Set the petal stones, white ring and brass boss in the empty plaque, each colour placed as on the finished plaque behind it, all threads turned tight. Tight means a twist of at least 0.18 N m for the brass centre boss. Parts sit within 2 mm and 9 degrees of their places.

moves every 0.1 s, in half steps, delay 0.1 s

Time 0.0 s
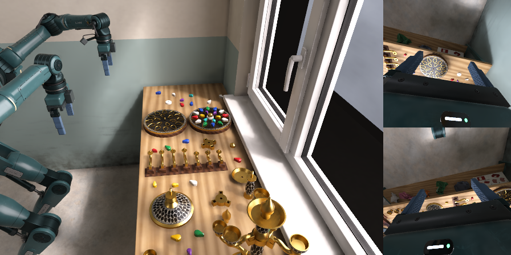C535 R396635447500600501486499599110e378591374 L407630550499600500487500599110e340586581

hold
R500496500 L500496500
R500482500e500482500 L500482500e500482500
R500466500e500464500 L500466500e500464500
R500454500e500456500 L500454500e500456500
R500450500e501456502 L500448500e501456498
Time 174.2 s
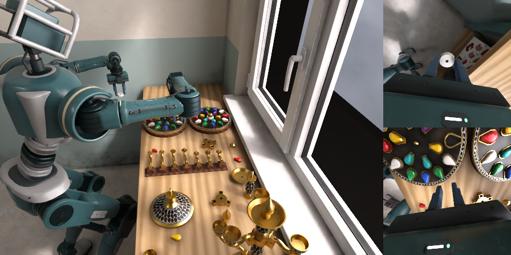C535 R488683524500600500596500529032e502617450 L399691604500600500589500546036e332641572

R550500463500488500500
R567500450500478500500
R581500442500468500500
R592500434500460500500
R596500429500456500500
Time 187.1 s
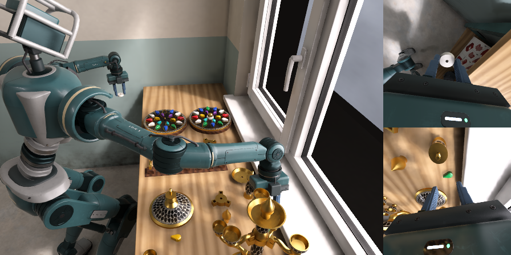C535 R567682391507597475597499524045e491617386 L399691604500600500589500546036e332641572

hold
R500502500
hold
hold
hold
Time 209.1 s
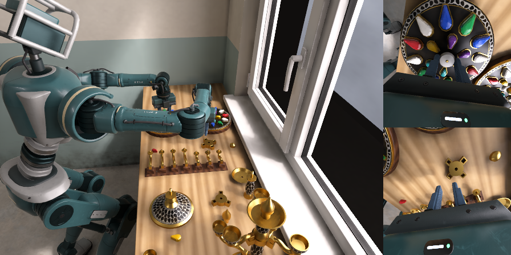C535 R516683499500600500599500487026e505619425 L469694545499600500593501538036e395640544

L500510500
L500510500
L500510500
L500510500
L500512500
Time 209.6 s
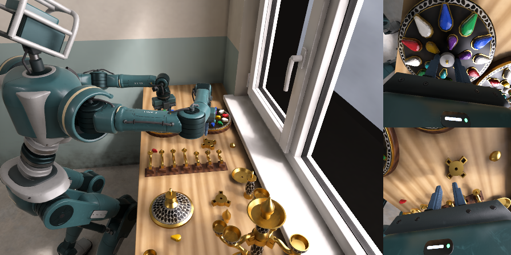C535 R516683499500600500599500487026e505619425 L469696545499600500593501538036e395640543

L500500500
hold
hold
hold
hold
hold
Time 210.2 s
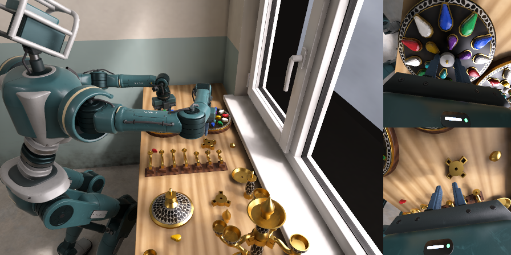C535 R516683499500600500599500487026e505619425 L469696545499600500593501538036e395640544

R511500501500498500514 L500502500500500500510
R524500504500496500500 L500500500500500500507
R540500509500484500500 L498490501
R558500513500470500500 L495478505
R575500516500454500500 L485468519
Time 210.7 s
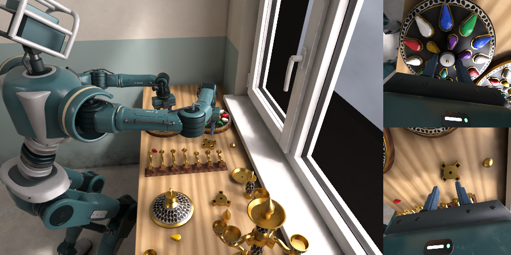C535 R525683501500600500600500499040e505619429 L469694546499600500593501538043e394639545

R588500519502444499500 L470464533500498500500
R592504517502440499500 L452470551500492500500
R589514512500440500500 L441482563500488500500
R575534501499444498500 L435490571500484500500
R554550493501452498500 L433492571500484500500
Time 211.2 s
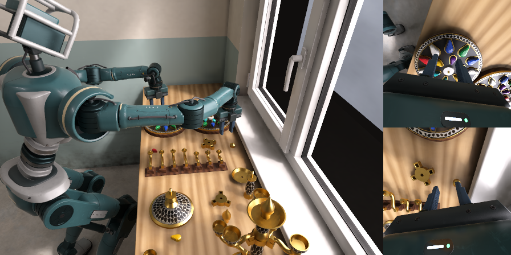C535 R548687504500600500586500550040e504622444 L456687560500600500589500545043e381639558

R532550487502470499500 L433492571500484500500
R516538489502488499500 L435492571500484500500
R508524491 L435494571500484500500
R503514495499500498500 L433494571500484500500
R501506498 L433494571500486500500
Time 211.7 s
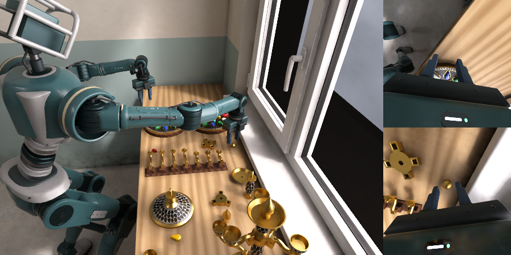C535 R553696502500600501579499562040e503627447 L437685580500600501581499558043e364639568

L435492571500486500500
L444494560500490500500
L457496547501494502500
L471498531
L483498519500500500500
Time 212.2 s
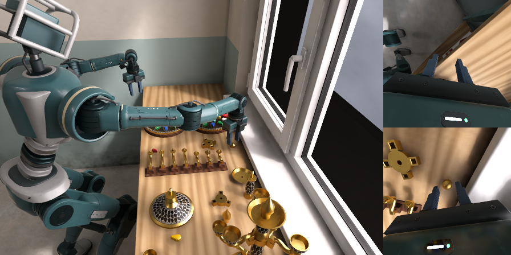C535 R553696502500600501579499562040e503627447 L424684594500600501576500565043e353638571

L492498509
hold
hold
hold
R499508498
R498518499
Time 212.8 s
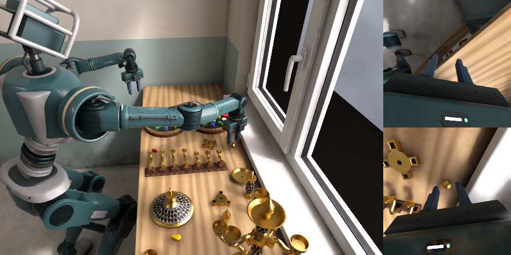C535 R553697502500600501579499562040e503627446 L423683595500600500576500565043e352638572

R500522500
R500520500
R500512500
R500506500
hold
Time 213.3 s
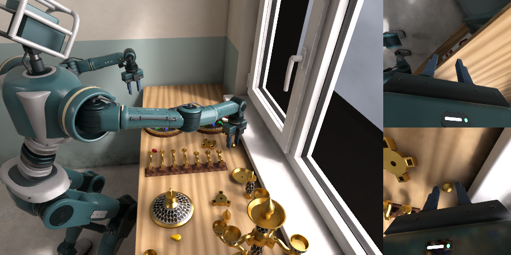C535 R553701502500600501579499562040e502629447 L423683595500600500576500565043e352638572

R500502500
R500502500498500501477
hold
R500500500
hold
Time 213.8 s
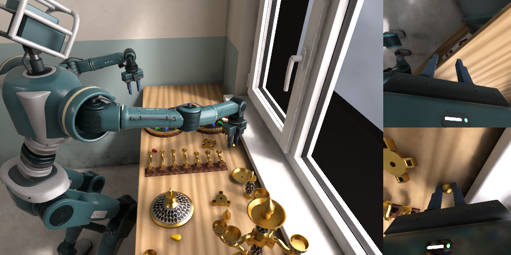C535 R553702502500600500579500562025e502629448 L423683595500600500576500565043e352638572

hold
hold
R500488500
R498476501502498499500
R494456502502496499500
R484442509500492500500
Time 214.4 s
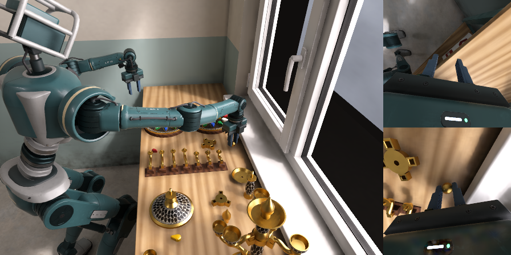C535 R552696502500600501578499563025e503627446 L423683595500600500576500565043e352638572

R458444522500472500500
R433458534500448500500
R416476541498426501500
R407490547499414502500
R404498550501408502500e499492511
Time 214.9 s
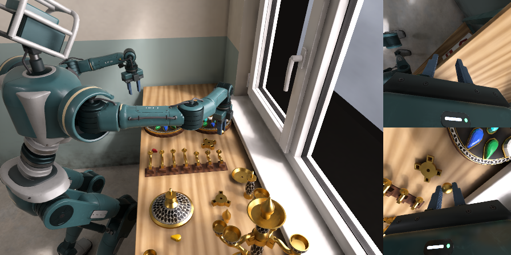C535 R533687511500600500534499594025e504622442 L423683595500600500576500565043e352638572

R405498548501408502500
R405498548500408500500
R405498548500410500500
R403498548500410500500
R405498548501410502500
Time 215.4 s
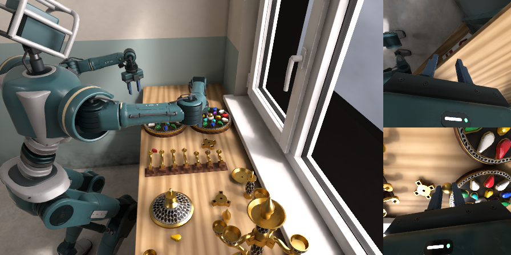C535 R507686524500600501449500586025e503621449 L423683595500600500576500565043e352638572

R405498548501408502500
R405498548500408500500
R403498548500408500500
R405498548500416500500
R417500544500438500500e473494558
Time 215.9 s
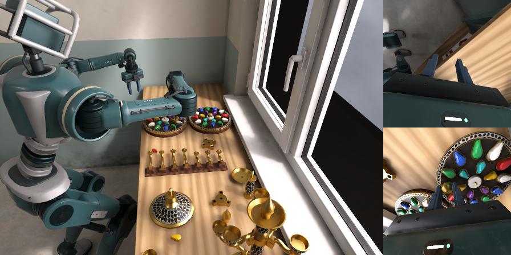C535 R480686537500600501402500518025e497622464 L423683595500600500576500565043e352638572

R434504538500464500500
R454506530500482500500
R472510520
R487510512
R495508505
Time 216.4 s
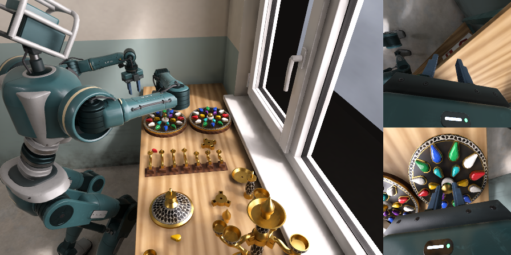C535 R469688544500600500400500500025e492622473 L423683595500600500576500565043e352638572

R501504502
R501502502
hold
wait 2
R502500501
R503504503
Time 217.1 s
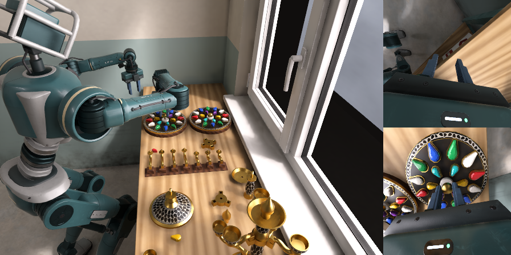C535 R469689545500600501400500500025e492623473 L423683595500600500576500565043e352638572

R501508504502500501500
R499508504
R501508502
R501510502
R500510500
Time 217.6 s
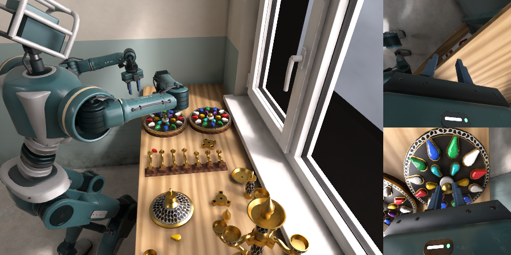C535 R469691546499600502400499500025e491624473 L423683595500600500576500565043e352638572

R500510500
R500508500
R500500500
hold
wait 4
R500500500500530500506
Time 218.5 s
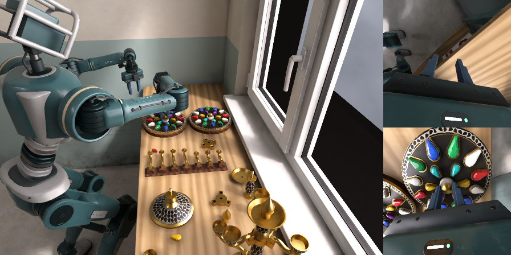C535 R469692546499600502400499500025e491624474 L423683595500600500576500565043e352638572

R500500500500562500500
R500500500499586498500
R500500500499600498500
R500500500499608498500
R502500499499608498500
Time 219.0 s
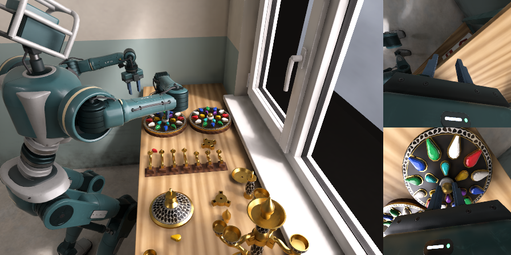C535 R469692546500600501424499565025e491625474 L423683595500600500576500565043e352638572

R502500499499608498500
R502500499499608498500
R502500499499610498500
R502500499499608498500
R501500498499610496500
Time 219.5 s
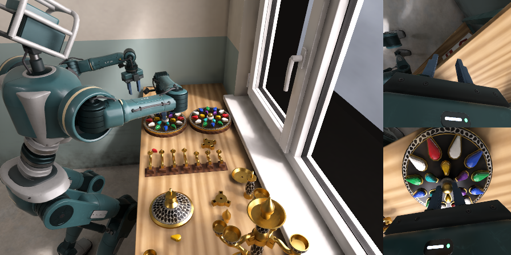C535 R469692546501600500517500599025e490627475 L423683595500600500576500565043e352638572

R501500498499612496500
R501500498499608498500
R501500498501608498500
R501500498501610498500
R501500496499608498500
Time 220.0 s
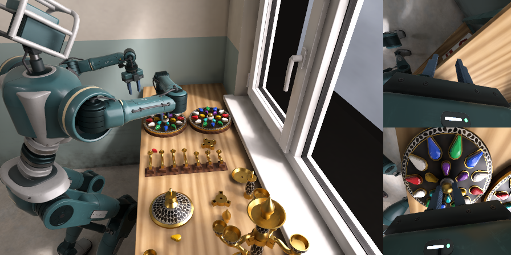C535 R469692546501600499593500536025e490628475 L423683595500600500576500565043e352638572

R501500496499610498500e501500498
R501500496499610498500
R501502496499610498500
R501502496499610498500
R499502496498610499500
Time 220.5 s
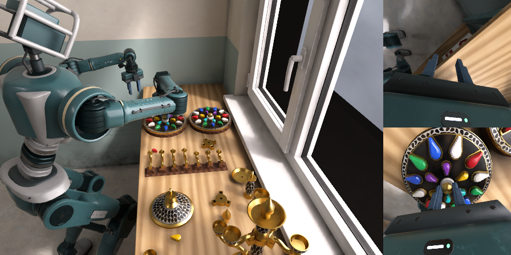C535 R469692546499600499578500437025e490629474 L423683595500600500576500565043e352638572

R499502496498608499500
R499500496499610498500
R499500496499608498500
R499502496500608500500
R499502498500610500500
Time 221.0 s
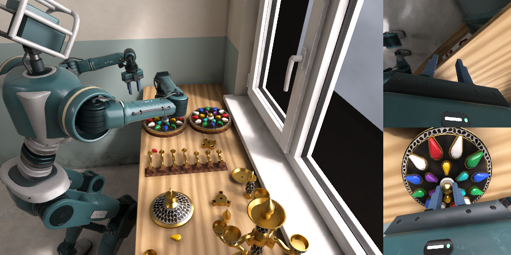C535 R469692546499600500486500401025e490631473 L423683595500600500576500565043e352638572

R498502499500610500500
R498500499499602498500e501502496
R499500498500562500500
R499500498500522500500
hold
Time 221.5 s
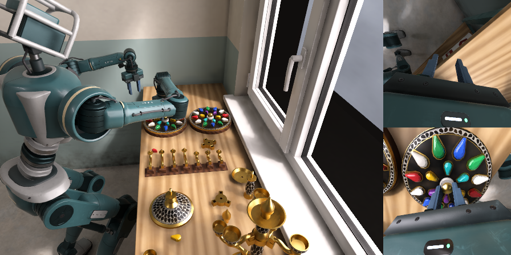C535 R469692546499600501420499441025e490632473 L423683595500600500576500565043e352638572

hold
R499502498500500500510
R499502498500500500506
R500500500
hold
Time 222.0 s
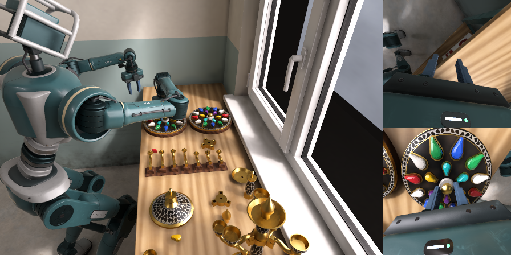C535 R469692546499600501419499441031e490632472 L423683595500600500576500565043e352638572

R501498502500492500500
R498500501500452500500
R498500501498408501500
R498500501499388502500
R500500500501386502500
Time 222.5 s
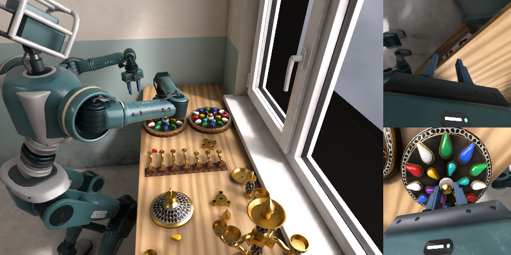C535 R469692546498600500454499411031e490631473 L423683595500600500576500565043e352638572

R500500500501386502500
R500500500500384500500
R500500500500384500500
R502500499498386501500
R502500499499384502500
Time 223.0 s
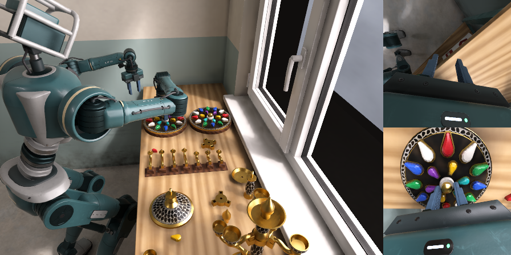C535 R469692546499600498557499418031e490629474 L423683595500600500576500565043e352638572

R500500500501386502500
R500500500501386502500
R500500500500386500500
R500500500500386500500
R502500499499386502500
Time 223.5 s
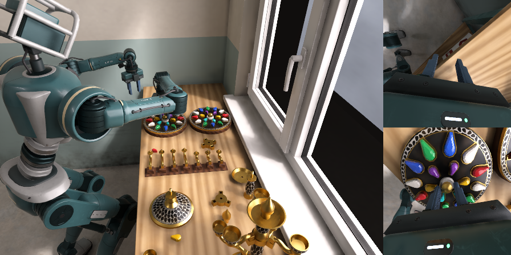C535 R469692546501600498599499512031e490628475 L423683595500600500576500565043e352638572

R502500499499386502500
R500500500501386502500
R500500500500384500500
R501500502500386500500
R499500502499384502500
